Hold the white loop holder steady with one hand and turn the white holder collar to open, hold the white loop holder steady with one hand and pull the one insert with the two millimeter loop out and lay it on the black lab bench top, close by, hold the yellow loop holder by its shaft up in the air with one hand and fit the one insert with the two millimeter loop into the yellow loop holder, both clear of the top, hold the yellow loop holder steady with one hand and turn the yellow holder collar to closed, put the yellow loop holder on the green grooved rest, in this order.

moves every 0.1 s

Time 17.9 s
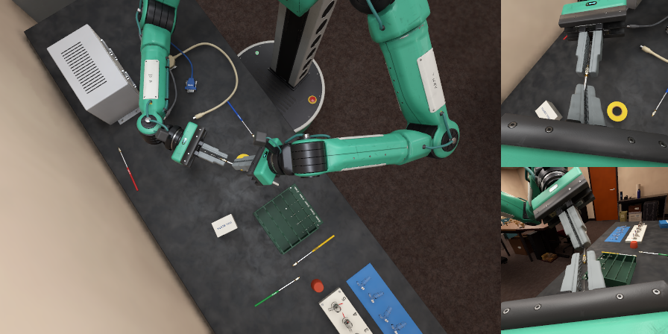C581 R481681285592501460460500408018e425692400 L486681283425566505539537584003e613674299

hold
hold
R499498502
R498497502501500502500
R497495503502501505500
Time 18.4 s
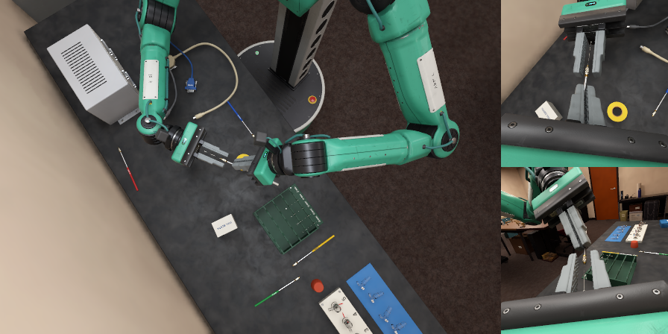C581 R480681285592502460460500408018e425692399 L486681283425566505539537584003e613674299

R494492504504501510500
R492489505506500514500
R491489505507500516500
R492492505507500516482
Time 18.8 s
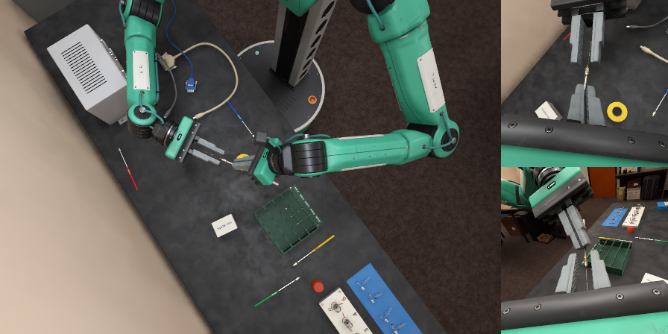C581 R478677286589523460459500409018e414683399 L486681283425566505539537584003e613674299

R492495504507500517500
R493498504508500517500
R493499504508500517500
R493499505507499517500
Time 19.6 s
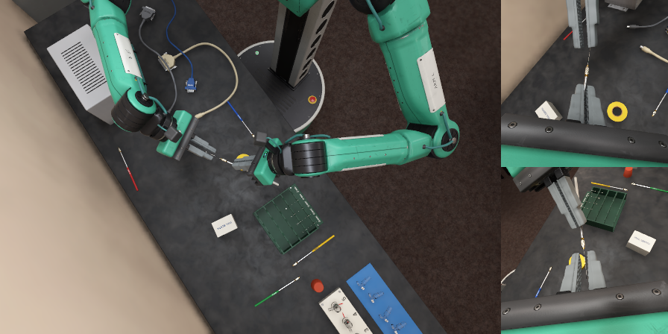C581 R472677288567568471460500408009e403658390 L486681283425566505539537584003e613674299

hold
hold
R500499502
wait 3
R500501502
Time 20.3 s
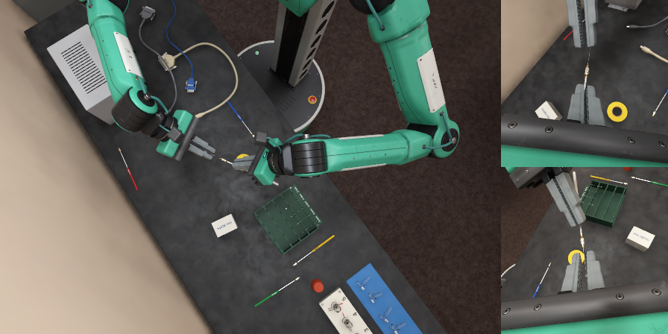C581 R472677288565571471460500408008e403657390 L486681283425566505539537584003e613674299

R500502503500501500500
R500504503
R501506502
R501505502
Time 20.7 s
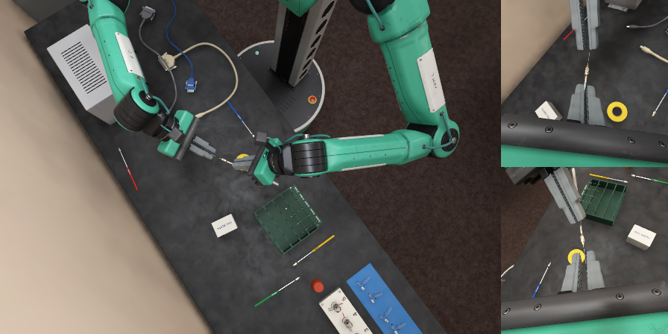C581 R472679289565571471459500409008e403658390 L486681283425566505539537584003e613674299

R500502502
R500501502
hold
hold
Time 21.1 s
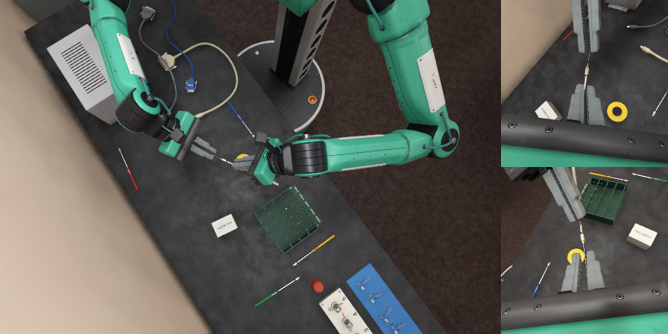C581 R472680289565571471459500409008e403659391 L486681283425566505539537584003e613674299

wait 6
R499499501
hold
R500498501
hold
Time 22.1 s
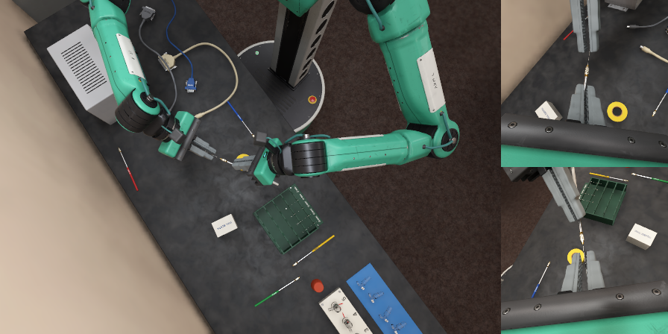C581 R472680289565571471459500409008e403658391 L486681283425566505539537584003e613674299

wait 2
R500499501500501500497
hold
R500499502
hold
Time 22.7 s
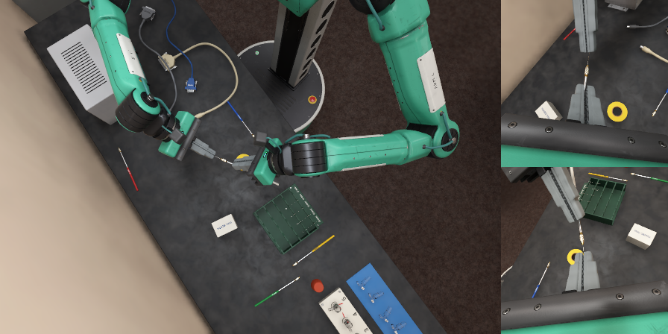C581 R472680289564571471458500409000e403658391 L486681283425566505539537584003e613674299

hold
hold
R499499502
R497499503
R494499504
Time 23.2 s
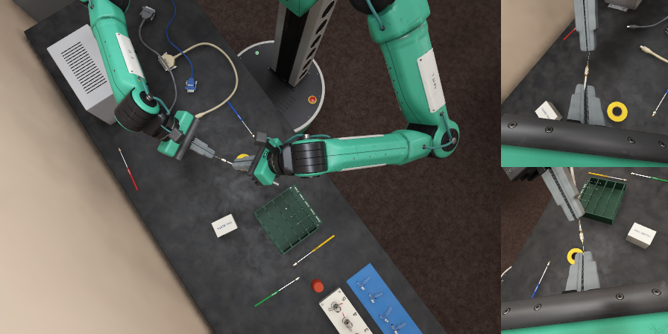C581 R471680289564571471458500409000e402658391 L486681283425566505539537584003e613674299

R492499505
R490499506
R488500506
R484503504
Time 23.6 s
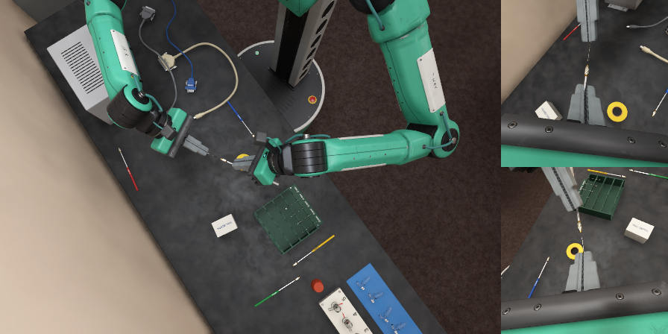C581 R467681291564571470458500409000e400659393 L486681283425566505539537584003e613674299

R480509501
R478519495500501500500 L500499501
R478529490
R480537488500502501500
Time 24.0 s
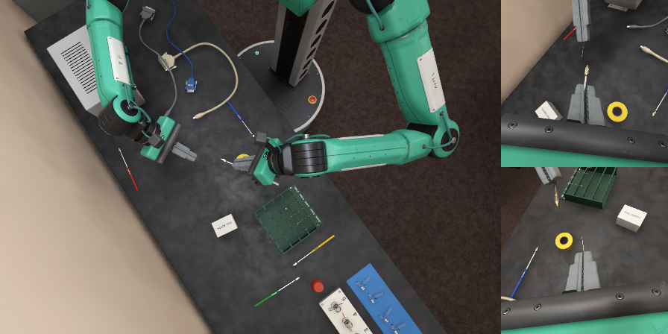C581 R457691287564571470457500410000e400661395 L486681283425566505539537584003e613674299

R482542488
R484545490
R486546491499501500500
R487547492499502500500
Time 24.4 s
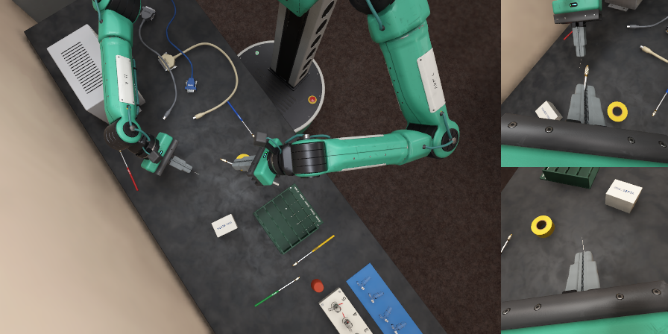C581 R451709283564571469456500410000e406668393 L486681283425566505539537584003e613674299

R488546493
R490542495500501501500
R494536497
R496525499
